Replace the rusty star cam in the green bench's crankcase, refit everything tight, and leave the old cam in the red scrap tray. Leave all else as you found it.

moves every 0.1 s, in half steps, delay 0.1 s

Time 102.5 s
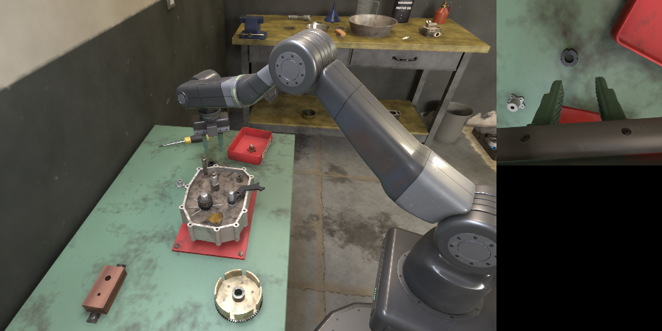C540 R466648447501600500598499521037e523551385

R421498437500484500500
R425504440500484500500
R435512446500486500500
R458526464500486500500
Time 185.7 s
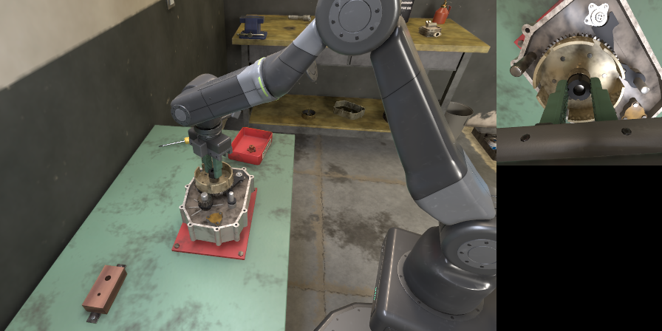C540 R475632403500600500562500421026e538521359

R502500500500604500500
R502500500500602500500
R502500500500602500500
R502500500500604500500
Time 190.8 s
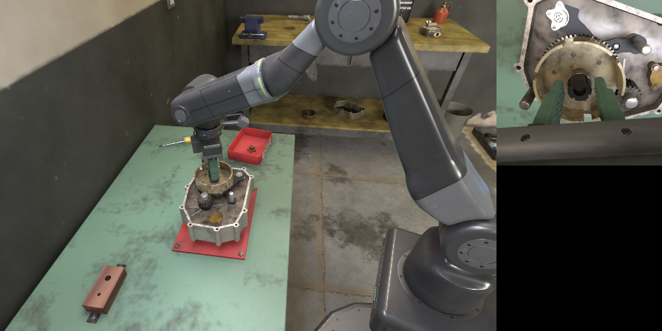C540 R475632403500600500542500409036e538521359

R502498500500398500500
R502500498500396500500
R500500498500396500500
R500498500500396500500
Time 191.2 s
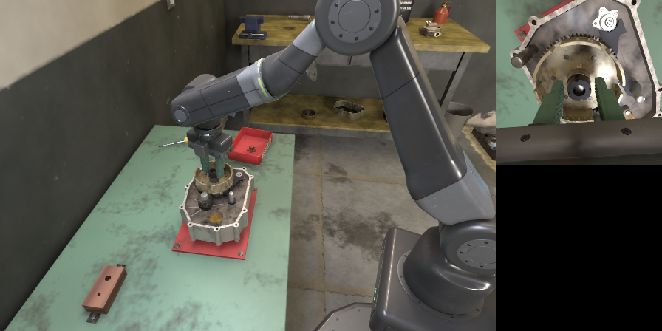C540 R475632403500600500594500466036e538521359

R502498500500398500500
R502498500500398500500
R502498498500396502500
R502498498500396500500
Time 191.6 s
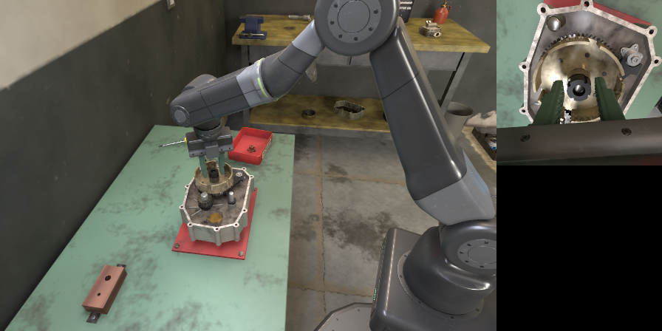C540 R475632403500600500585500552036e538521359

R502498500500404500500
R500500500500442500500
R502500500500480500500
R502498498
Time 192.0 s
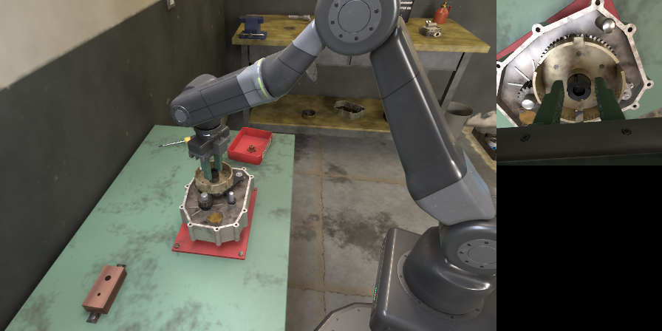C540 R475632403500600500553500585036e538521359

R502498498500500500465
hold
hold
hold
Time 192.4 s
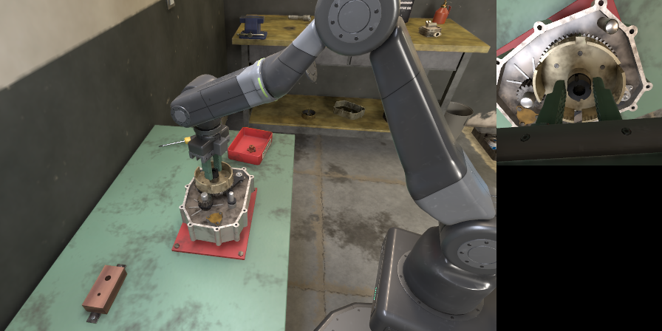C540 R475632403500600500553500585026e538521359

R502498500500508500500
R502498500500546500500
R502498500500584500500
R502498500500600500500
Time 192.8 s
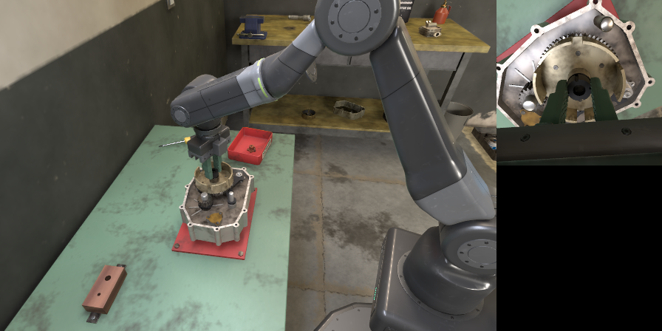C540 R475632403500600500572500570026e538521359

R502498500500602500500
R502498500500604500500
R502498500500604500500
R502498500500604500500
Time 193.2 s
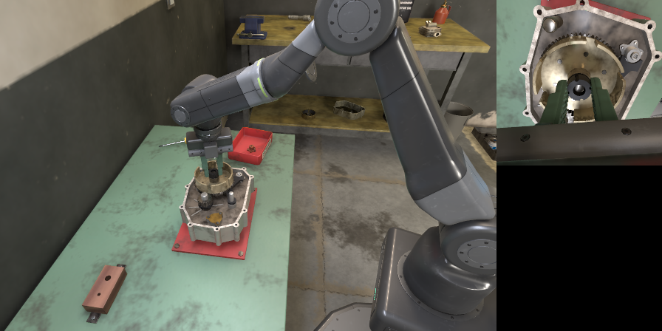C540 R475632403500600500600500498026e538521360

R502498500500604500500
R502498500502602500500
R502498500502602500500
R502498500500604500500
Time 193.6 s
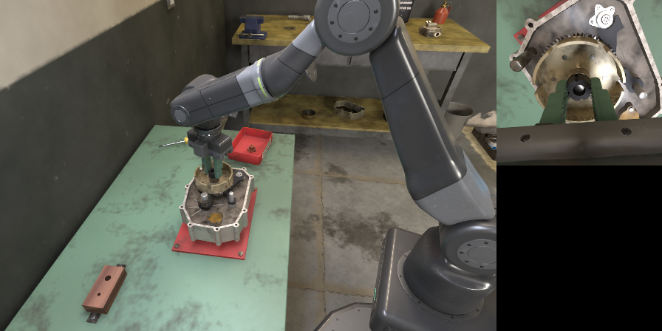C540 R475632403500600500569500428026e538521360

R502498500500604500500
R502498500502604500500
R502498500502604500500
R502500500500602500500
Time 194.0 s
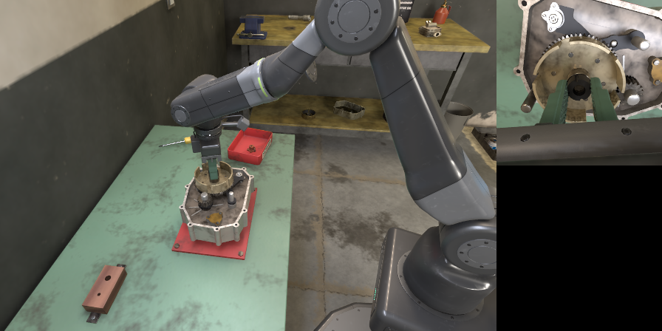C540 R475632403500600500496500400026e538521360

R502500500500602500500
R502500500500604500500
R502500500500604500500
R502500500500604500500
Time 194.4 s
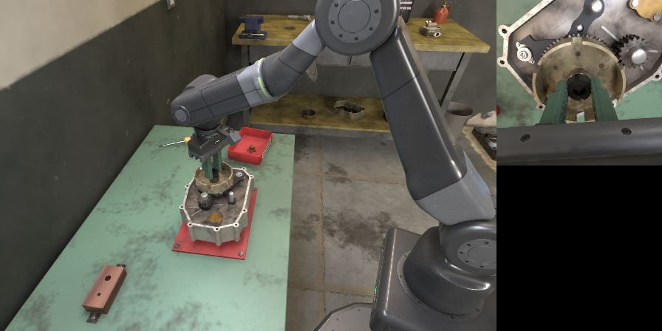C540 R475632403500600500426500432026e538521360

R502500500500604500500
R502500500500602500500
R502500500500602500500
R502500500500604500500
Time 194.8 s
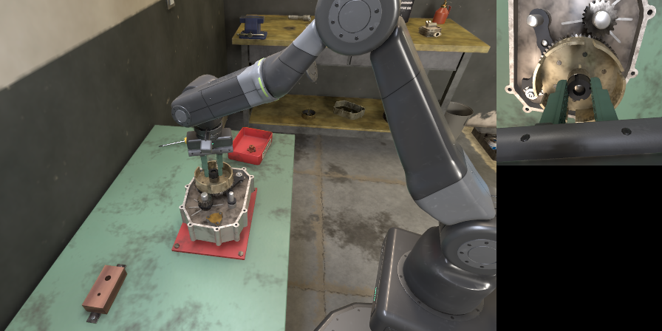C540 R475632403500600500400500505026e538521359

R502500500500604500500
R502500500500604500500
R502500500500596500500
R502500500500558500500
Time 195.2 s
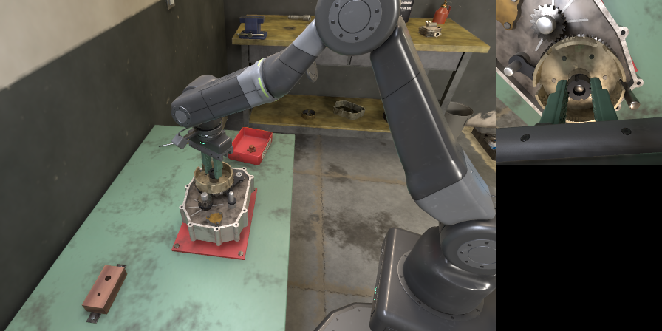C540 R475633403500600500433500575026e538521359

R502500500500520500500
hold
hold
R502500500500528500500
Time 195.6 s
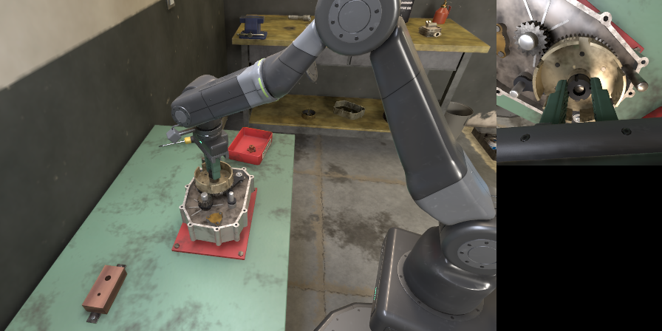C540 R475633403500600500447500585026e538521359

R502500500500558500500
R502500500500568500500
R502500500500568500500
R502500500500568500500
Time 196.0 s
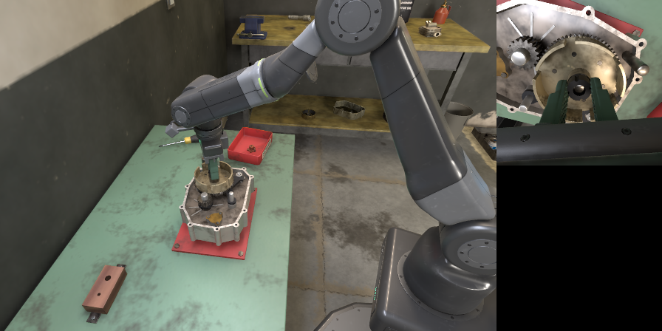C540 R475633403500600500486500599026e538521359

R502500500500562500500
R502500500500538500500
hold
R502500500500502500500
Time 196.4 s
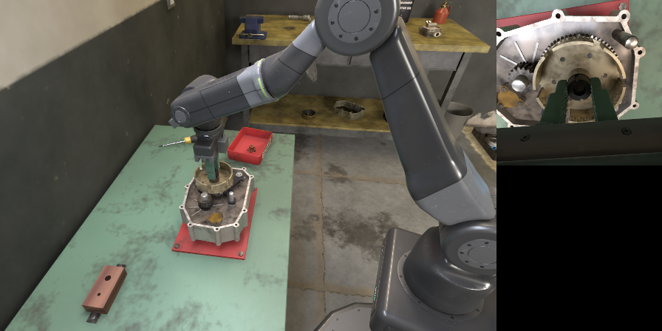C540 R475633403500600500522500597026e538521359

hold
R502500500500500500510
R502500500500500500509
hold
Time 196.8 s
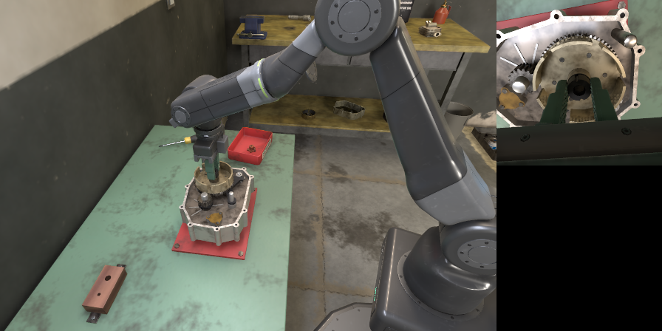C540 R475633403500600500523500597035e538521359

hold
R502496498500492500500
R502496498500454500500
R500498498500412500500
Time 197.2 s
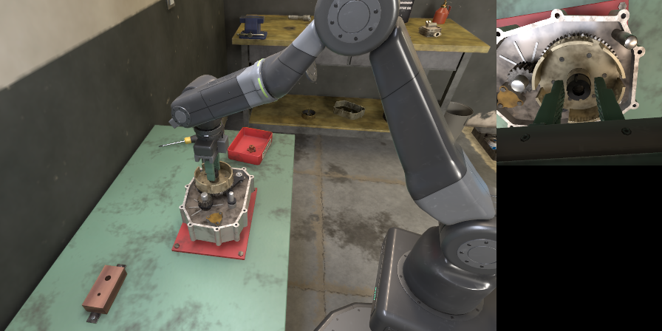C540 R475632403500600500508500600035e538521359

R500500500500396500500
R502500500500392500500
R502498500500392500500
R502498498500392500500
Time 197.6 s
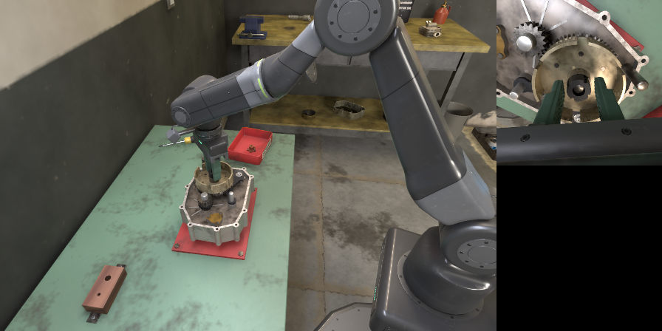C540 R475633403500600500432500574035e538521359

R502498498498392500500
R502498500498392500500
R502498500500392500500
R502500498500392500500
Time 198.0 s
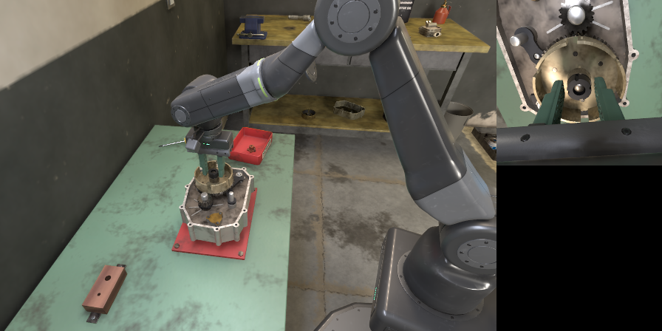C540 R475633403500600500401500489035e538521360

R502498498500392500500
R502498500500392500500
R502498500500392500500
R500500500500398500500
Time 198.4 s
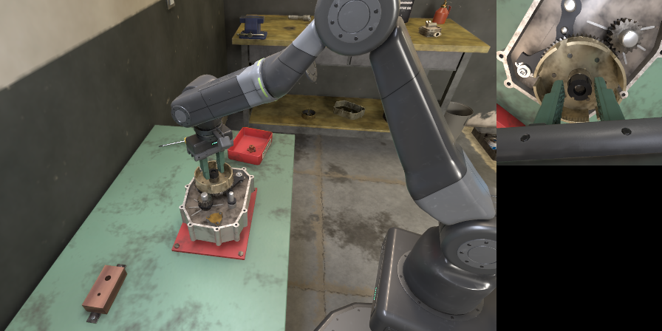C540 R475633403500600500433500426035e538521360

R500500498500438500500
R502498498500480500500
hold
R502498500500500500465
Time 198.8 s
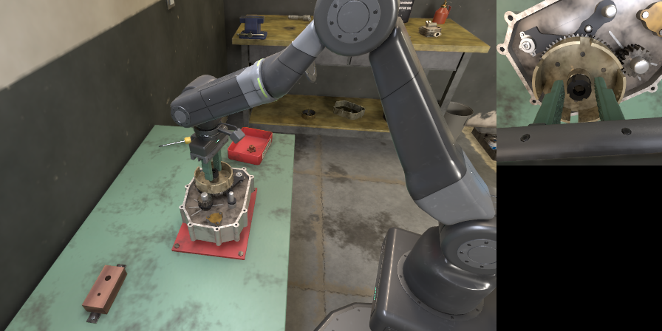C540 R475633403500600500456500410035e538521360

hold
hold
hold
R502498500500506500500
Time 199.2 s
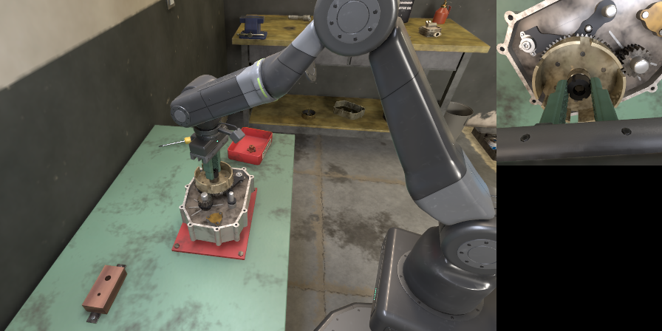C540 R475633403500600500456500410026e538521360

R502498500500540500500
R502498500500574500500
R502498500500590500500
R502498500502592500500
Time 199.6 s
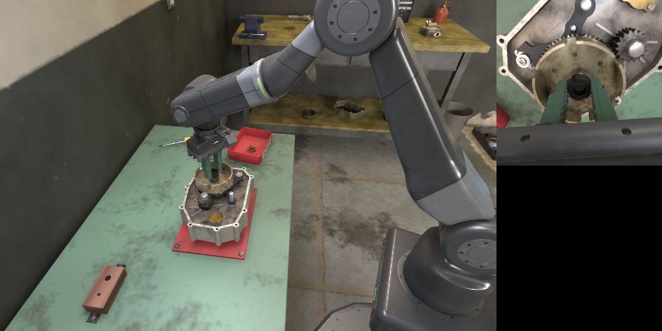C540 R475633403500600500420500440026e538521360

R502498500502592500500
R502498498500592500500
R502498500500592500500
R502498500500592500500
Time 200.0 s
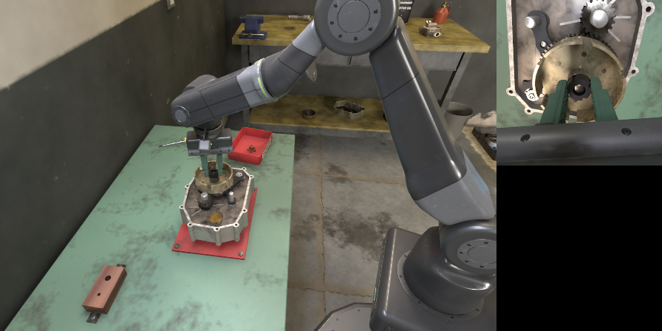C540 R475633403500600500401500516026e538521360

R502498500500592500500
R502498500500592500500
R502498500500592500500
R502498500500588500500
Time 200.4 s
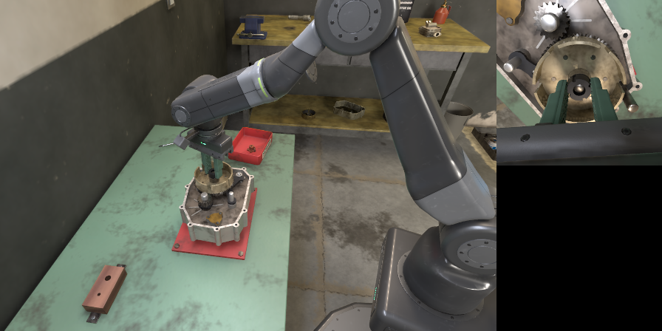C540 R475633403500600500427500569026e538521360

R502498500500558500500
hold
R500498498500508500500
hold
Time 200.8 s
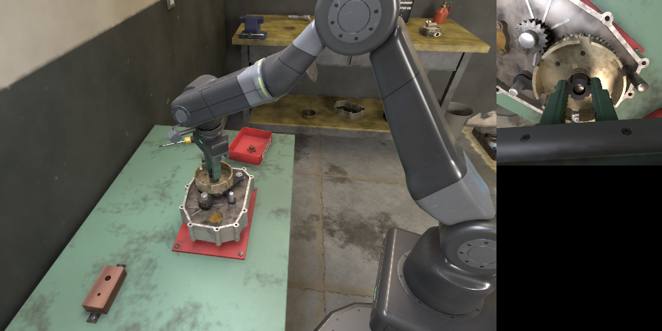C540 R475633403500600500446500584026e538521360

hold
R500498500500532500500
R500498500500560500500
R502498500500570500500
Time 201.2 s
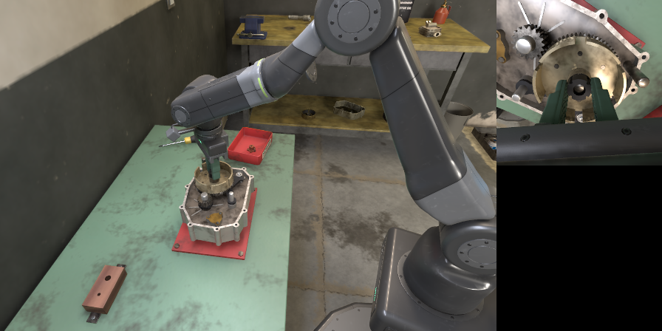C540 R475633403500600500465500594026e538521360

R502498500500572500500
R502498500500574500500
R502498500502570500500
R502498500502544500500
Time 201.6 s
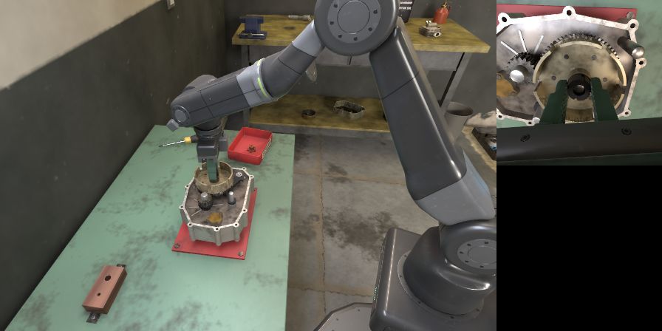C540 R475633403500600500515500599026e538521359

hold
hold
R502498500500506500525
hold
hold
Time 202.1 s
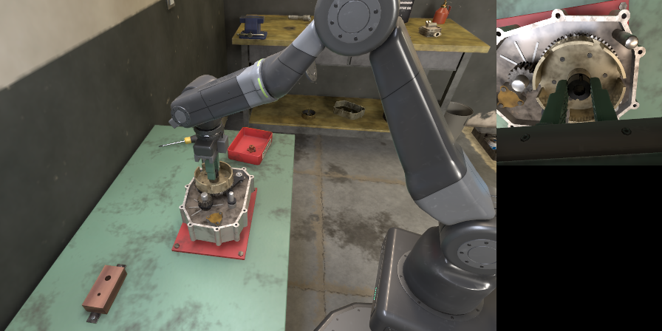C540 R475633403500600500521500598030e538521359

hold
hold
hold
R502496498
R502472498
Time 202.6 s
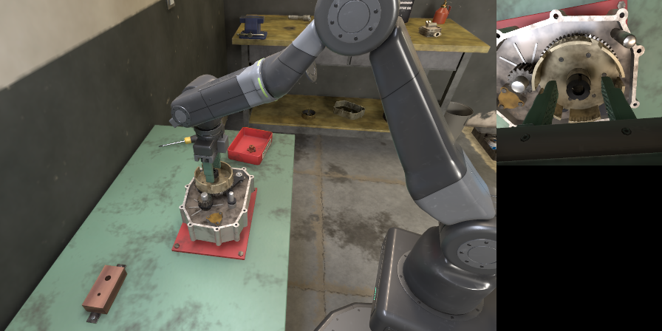C540 R475632403500600500522500597050e538521359

R502446498
R512426493
R525418485
R541422476
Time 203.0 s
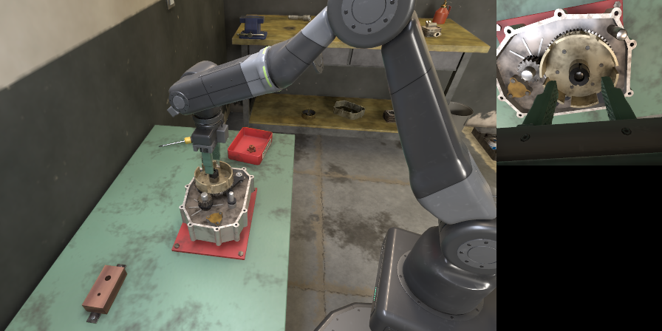C540 R477620402500600500523500597050e546515356

R554432471
R550448473
R535464480
R519482489
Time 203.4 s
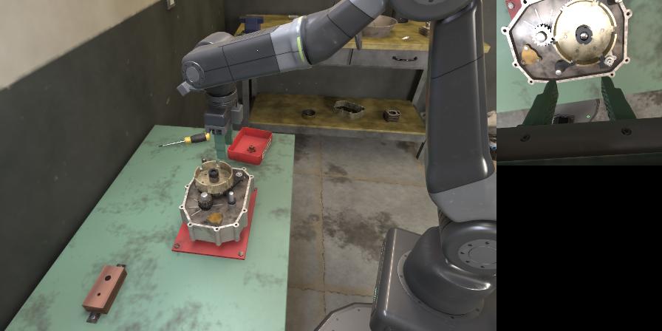C540 R487607397500600500523500597050e558507351

hold
R502498500
R502498500
hold
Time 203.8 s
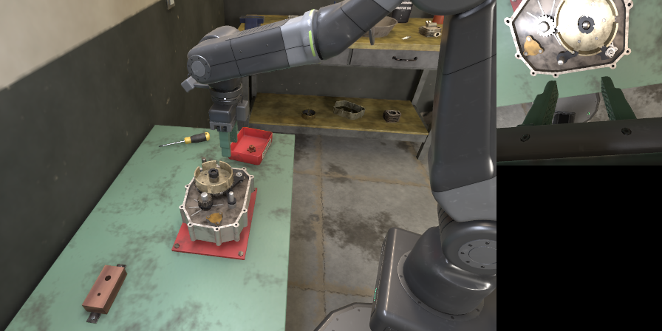C540 R488605396500600500523500597050e558507350

hold
hold
hold
hold
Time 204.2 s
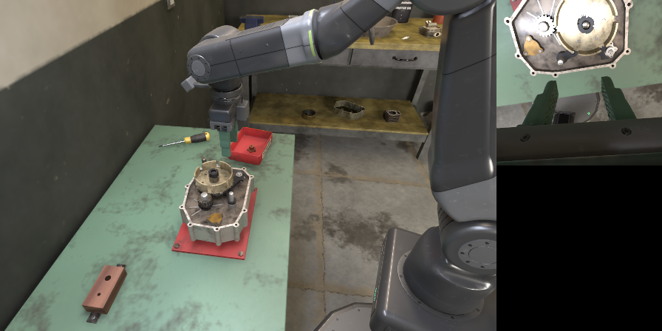C540 R488605396500600500523500597050e558507350

hold
hold
hold
hold
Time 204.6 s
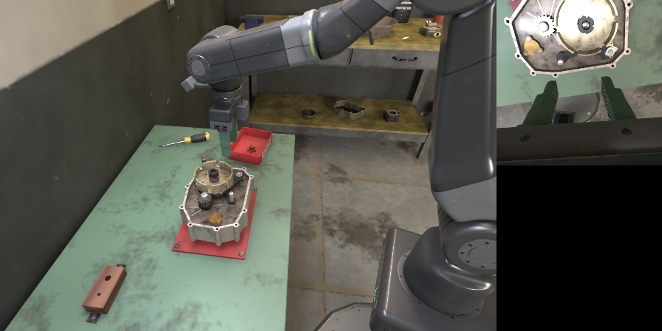C540 R488605396500600500523500597050e558507350

done
